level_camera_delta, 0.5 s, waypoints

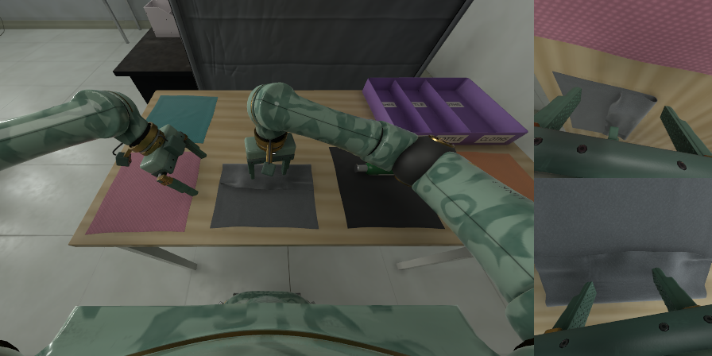R 4 415 287, -3 100 1, -98 -3 -18, 78. L -186 395 273, 47 88 0, 0 0 100, 110. Base. Head 0 57. Camera 465, 0 84 54, 100 0 0

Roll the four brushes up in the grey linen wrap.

R510499501505460504504 L509498505 B500500500 E499500
